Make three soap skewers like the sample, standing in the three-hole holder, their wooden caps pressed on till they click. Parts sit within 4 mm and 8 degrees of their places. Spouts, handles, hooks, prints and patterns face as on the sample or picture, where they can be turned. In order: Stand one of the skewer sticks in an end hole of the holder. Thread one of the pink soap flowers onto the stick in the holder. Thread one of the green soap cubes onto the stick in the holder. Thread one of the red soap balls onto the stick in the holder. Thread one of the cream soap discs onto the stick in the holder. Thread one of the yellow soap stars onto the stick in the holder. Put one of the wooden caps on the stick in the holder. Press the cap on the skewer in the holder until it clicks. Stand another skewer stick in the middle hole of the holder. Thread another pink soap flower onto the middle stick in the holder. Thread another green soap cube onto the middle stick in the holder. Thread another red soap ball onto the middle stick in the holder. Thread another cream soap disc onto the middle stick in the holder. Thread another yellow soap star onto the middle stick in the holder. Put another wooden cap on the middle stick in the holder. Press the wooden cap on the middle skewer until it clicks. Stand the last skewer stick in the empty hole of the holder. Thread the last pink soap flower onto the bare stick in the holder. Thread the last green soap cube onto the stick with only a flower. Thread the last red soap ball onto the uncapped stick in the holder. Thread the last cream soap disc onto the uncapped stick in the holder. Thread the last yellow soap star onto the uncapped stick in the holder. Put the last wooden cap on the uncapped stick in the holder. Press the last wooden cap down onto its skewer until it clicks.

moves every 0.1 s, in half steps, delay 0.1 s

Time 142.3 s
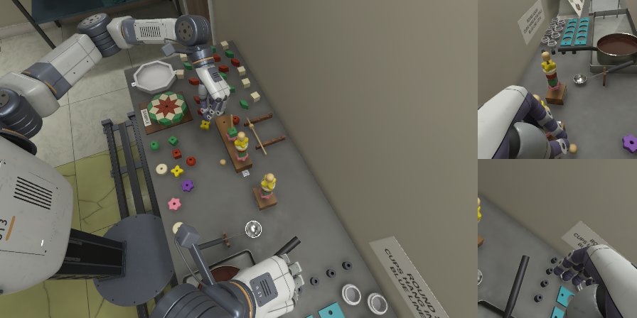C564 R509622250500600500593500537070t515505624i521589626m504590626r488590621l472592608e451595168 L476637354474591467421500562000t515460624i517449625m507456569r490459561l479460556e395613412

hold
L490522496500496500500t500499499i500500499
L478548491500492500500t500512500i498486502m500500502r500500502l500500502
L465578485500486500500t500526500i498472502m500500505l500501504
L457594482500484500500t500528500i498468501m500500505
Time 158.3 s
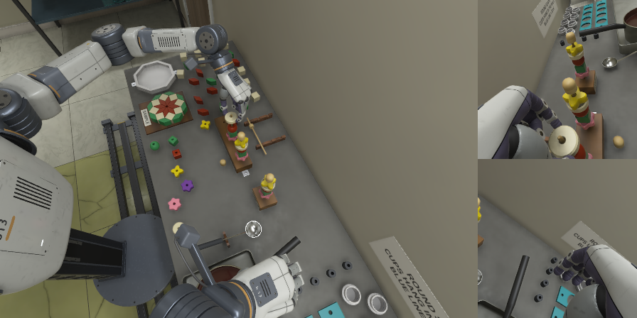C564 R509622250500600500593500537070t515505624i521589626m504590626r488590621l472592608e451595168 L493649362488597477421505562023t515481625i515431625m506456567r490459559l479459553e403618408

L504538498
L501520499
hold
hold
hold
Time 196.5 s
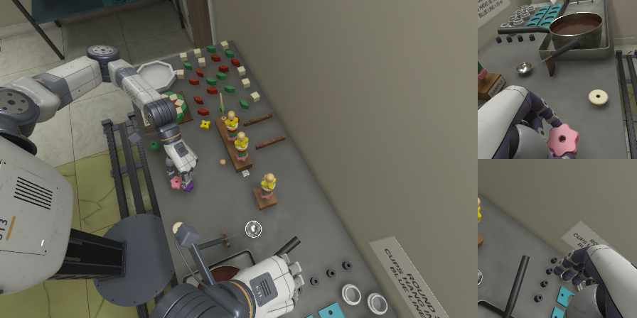C564 R509622251500600500593500537070t515505624i521589626m504590626r488590621l472592608e451595168 L450670320474591467421501562020t516479624i516431625m506456569r491460561l479460555e386635410

L533436589
L531434590
L533436589
L534436590e502470507
L534434590r500499499l500500499
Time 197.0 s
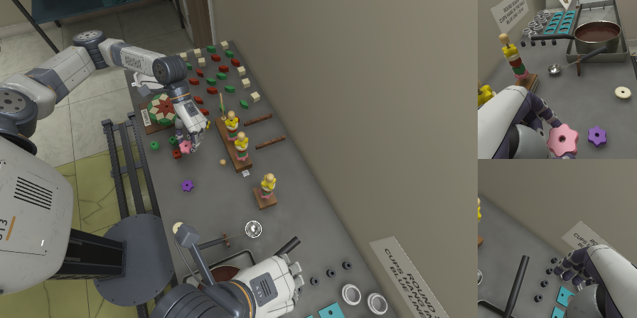C564 R509622251500600500593500537070t515505624i521589626m504590626r488590621l472592608e451595168 L458654343474591466421501562020t516479624i515432625m506456567r490459560l479460555e382626414

L536436592
L541442589
L551450589m500500499
L567464584t500494499i500506499r500500499
L579480577t501493499i501507499m500500499l500499499
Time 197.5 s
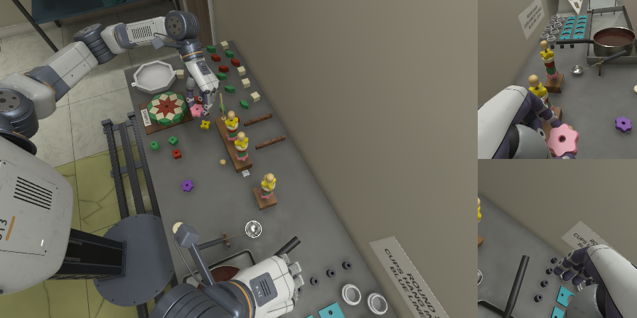C564 R509622251500600500593500537070t515505624i521589626m504590626r488590621l472592608e451595168 L469638366474591466421501562020t516479624i515432625m506456567r490458560l478460554e388621413

L590498565t500492499i501508499m500499498r500499498l500499498
L592514553t500490498i501509498m500499498r500499498
L577522534t500489498i501510497m500499498r500499498
L556520521t501489498i502511497m500500498l500500499
L530512511r500500499
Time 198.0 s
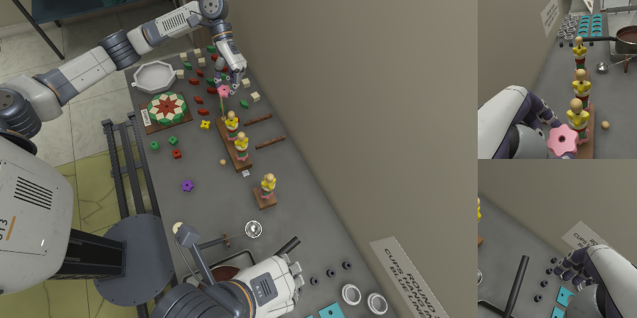C564 R509622251500600500593500537070t515505624i521589626m504590626r488590621l472592608e451595168 L489638381474590466422501562020t515479624i515432625m506455564r490457557l478459552e408621405

Lt501491498i501509498
Lt501494499i500505499
Lt501496499i500504499m500500502r500500501l501500501
Lr500501502l501500502
L492502500m500501503
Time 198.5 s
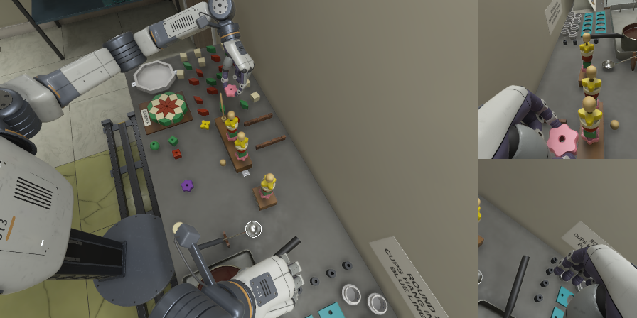C564 R509622251500600500593500537070t515505624i521589626m504590626r488590621l472592608e451595168 L493639383474591467421500562020t516479624i515432625m506455563r490457557l478459551e412620403

L475502504499498499500t500495500l501501501e471500520
L459502509
L451502512498498496500
L462506509
L479512505499498499500
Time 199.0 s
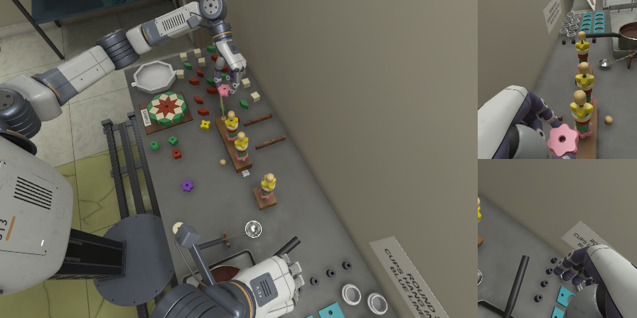C564 R509622251500600500593500537070t515505624i521589626m504590626r488590621l472592608e451595168 L486640384476591466421502561020t516479624i515432625m506456566r490458558l479460553e404621407

L496516499
L501522496
L502526491
L504532490
L504544490
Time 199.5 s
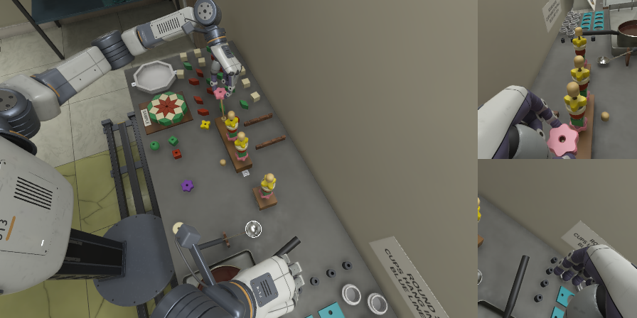C564 R509622250500600500593500537070t515505624i521589626m504590626r488590621l472592608e451595168 L484644384477591465420503560020t516479624i515431625m506456566r490458558l479460553e400623409

L503560494
L501574499
L501578501
L501578499
L501574499
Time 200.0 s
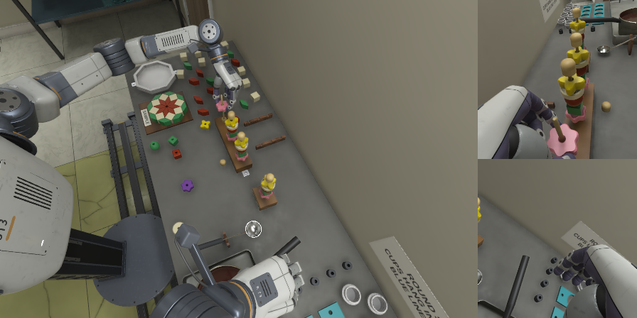C564 R509622251500600500593500537070t515505624i521589626m504590626r488590621l472592608e451595168 L485660383476591465420503560020t516479624i515431625m506456566r490458558l479460553e399629408

L500562500e498516496
L501542501
L500522500
hold
hold
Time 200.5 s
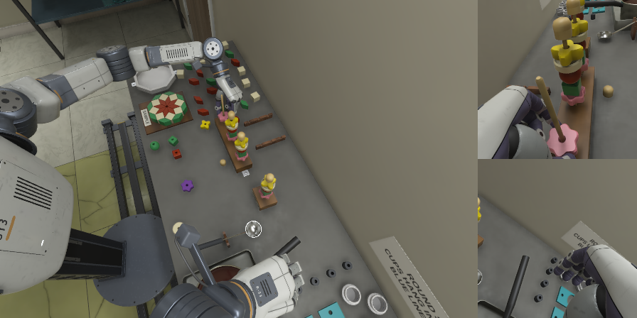C564 R509622251500600500593500537070t515505624i521589626m504590626r488590621l472592608e451595168 L485673383477591465420503560020t516479624i515431625m506456566r490458558l479460553e398633406

hold
hold
L500500500t499497500i500503500
L500502500t500499500i500501500
Lt500502500i500498500
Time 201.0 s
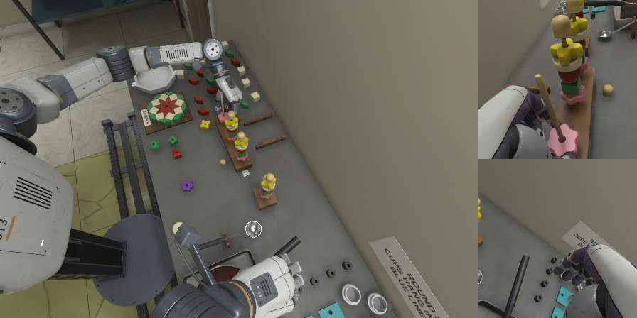C564 R509622251500600500593500537070t515505624i521589626m504590626r488590621l472592608e451595168 L485673382477591465420503560020t516479625i515431625m506456566r490458558l479460553e398634406

L503500503t500504500i500496500
L509492514t500509500i500490500m500500502r500500502l500500501
L517482526t500506500m500500505r500502503l500500503
L511472542t500503500m500500506r500502504
L493466553m500500505r500502503l500500503
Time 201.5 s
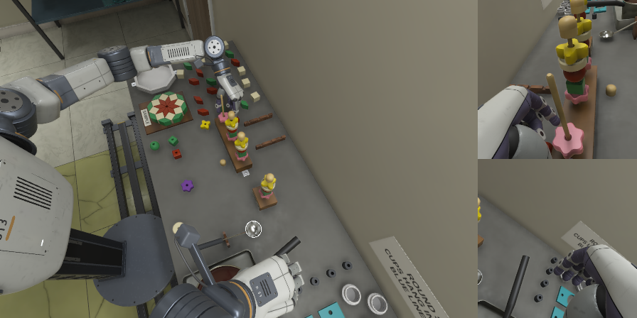C564 R509622251500600500593500537070t515505624i521589626m504590626r488590621l472592608e451595168 L486672385477591465420503560032t515487625i515422625m506456568r490459560l479460554e400633406

L461466561m500500503r500500502
L432468560501502501500r500500502l500500502
L411478538m500500501r500500502
L401492511r500500502
L405508476l500501501e394472534
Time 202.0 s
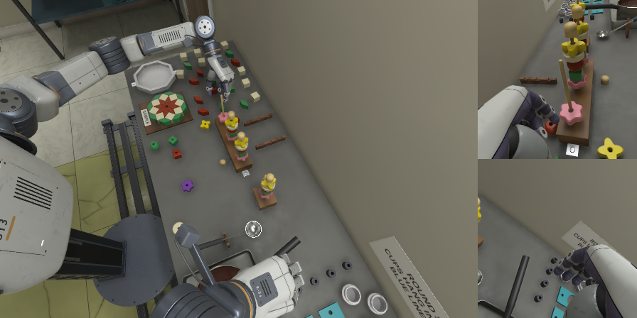C564 R509622251500600500593500537070t515505624i521589626m504590626r488590621l472592608e451595168 L475664398476591466421502561033t515487625i515420625m506456574r490461564l478460558e392628411

L413520451500502503500r500499501
L421530432
L428534424l501500501
L432536423
L435536423500502500500
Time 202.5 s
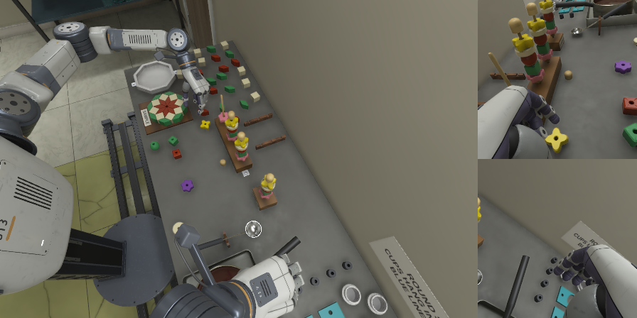C564 R509622250500600500593500537070t515505624i521589626m504590626r488590621l472592608e451595168 L454669386475591466421501562033t515487625i515420625m506456574r490460566l478461559e368620416

L434534424501502501500
L437532427
L450526442
L467518459
L482510481
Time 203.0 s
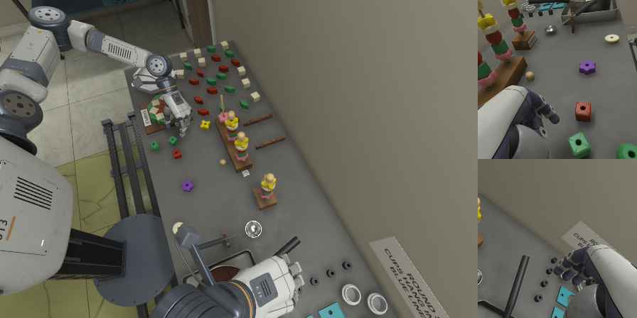C564 R509622250500600500593500537070t515505624i521589626m504590626r488590621l472592608e451595168 L438677368474591467422500562033t515487625i515420625m506456574r490460566l479461560e358610417

L494504495
hold
hold
hold
L500512500500494500500t500495500i500505500
L500526500500490500500
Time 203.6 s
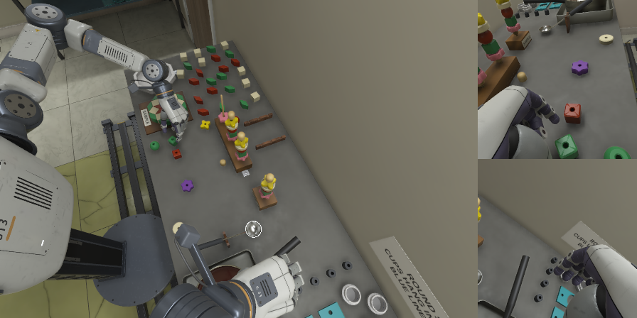C564 R509622250500600500593500537070t515505624i521589626m504590626r488590621l472592608e451595168 L436679366474591467422500562033t515487625i515420625m506456574r490460566l479461560e357609417

L500532500500492500500t500495500i500505500
L500530500t500495500i500505500
L500526500500498500500t500496500i500505500
L500520500t500495500i500505500
Lt500495500i500505500
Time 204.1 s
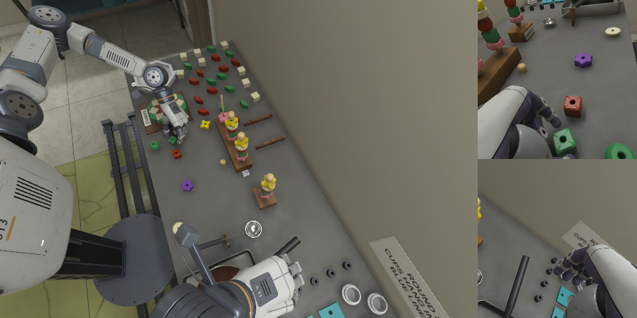C564 R509622251500600500593500537070t515505624i521589626m504590626r488590621l472592608e451595168 L436685366475591466419500558023t515480625i515427625m506456574r490460566l479461560e357611417

Lt500495500i500505500
Lt500494500i500505500
Lt499494500i500505500
Lt500498499i500502499
L500498500t500495498i501506498m500500499r500500499l500500499
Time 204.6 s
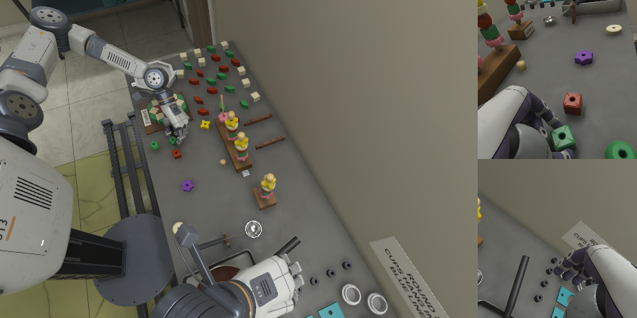C564 R509622251500600500593500537070t515505624i521589626m504590626r488590621l472592608e451595168 L436687366476591466418500558013t515473625i515434626m506456574r490460566l479461560e357611417

L501480501t501491497i502510497m500500497r500500497l500500497
L506456503500498500500t501488497i501512497
L522436512500486500500i501511497m500500497r500500497l501500497
L541428521500472500500m500500497r500500497
L554426530500464500500m500500497r500500497l501499498
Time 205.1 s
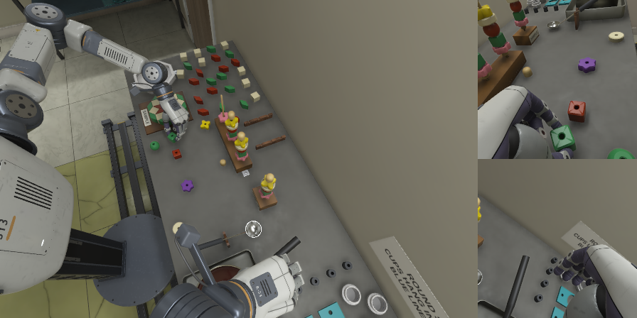C564 R509622251500600500593500537070t515505624i521589626m504590626r488590621l472592608e451595168 L438679366477591465417500555012t515473624i515435625m506456571r490460563l479461557e356608417

L558426531500462500500m500500497r500500497l500500498
L561426534500460500500
L560428532500462500500m500500497r500500497l500500498
L558428531499462499500
L558428531499462499500m500500497r499499498l500499498
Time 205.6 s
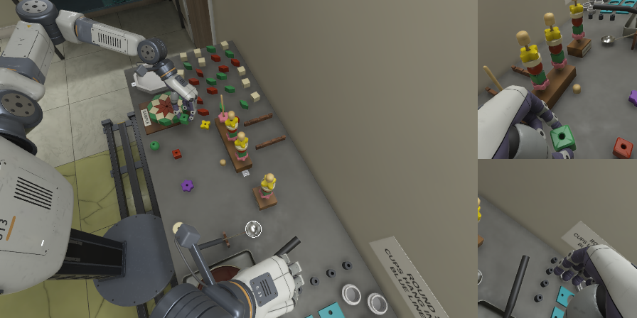C564 R509622250500600500593500537070t515505624i521589626m504590626r488590621l472592608e451595168 L453661374489591460403500525012t515473624i515435625m506456567r491460559l479460554e356605417

L558428531500460500500
L561428531500460500500
L561434531500460500500m500499499r500499499l500499499
L563442532500460500500e548530500
L564460534500460500500e556532497
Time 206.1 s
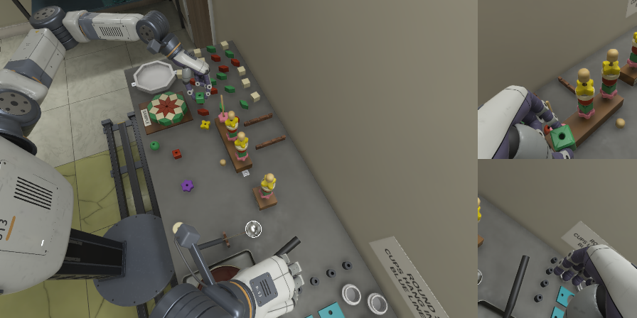C564 R509622251500600500593500537070t515505624i521589626m504590626r488590621l472592608e451595168 L467644381502591458400500495012t515473624i515435625m507456564r490459557l479459552e362612417

L564476531500464500500r500498499e562532494
L554496527500472500500
L539504519500480500500
L520508510500488500500
hold
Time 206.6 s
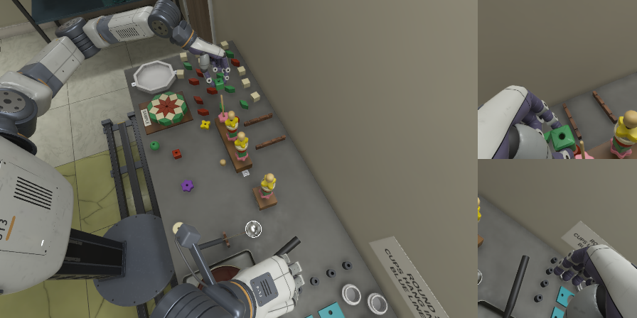C564 R509622251500600500593500537070t515505624i521589626m504590626r488590621l472592608e451595168 L482637389514591460406500466012t515473624i515435625m507455563r490457556l478458551e375619416

hold
hold
L500500500
L500500492
L500502476
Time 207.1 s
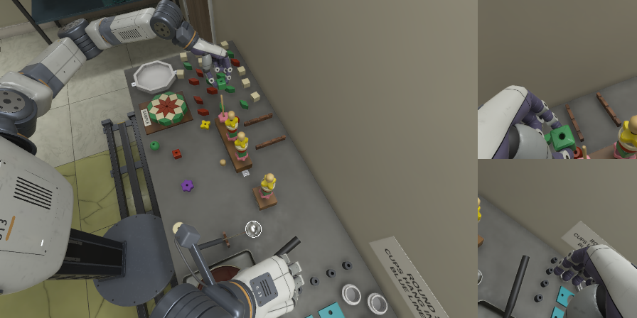C564 R509622251500600500593500537070t515505624i521589626m504590626r488590621l472592608e451595168 L484638390516591461407500463012t515473624i515435625m507455563r490457556l478458551e375619416

L498506466
L500510467
L500514479
L499516489
L500520497
